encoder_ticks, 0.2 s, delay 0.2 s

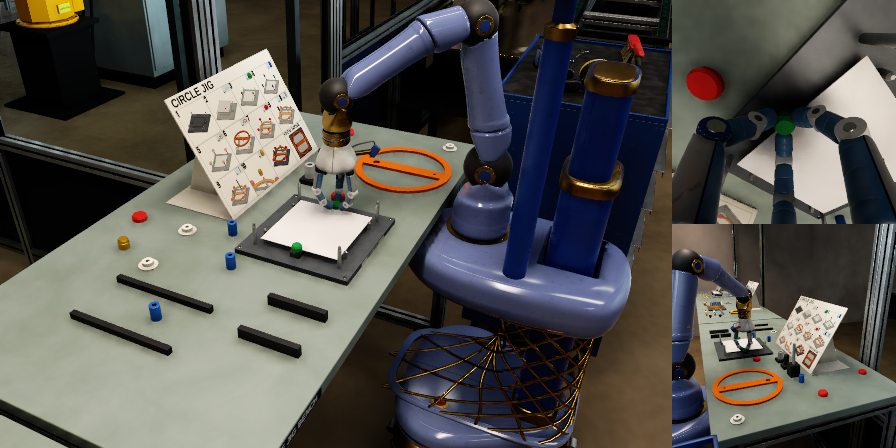R joints -7 6 35 114 -4 61 -61, 341 235 40, 0 0 -100, -25 97 0, 16, tips 0 -16 146, 15 8 146, -13 8 146. Torso joints 377. Base. Camera -190 1340 747, 37 -76 -53, -90 -44 0
1970,2122,2448,3348,2002,2739,1356,16,0,-16,146,15,8,146,-13,8,146,377,0,0,2048

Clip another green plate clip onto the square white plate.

1966,2127,2448,3354,1992,2728,1364,1,0,-6,141,2,1,140,-2,0,139,377,0,0,2048
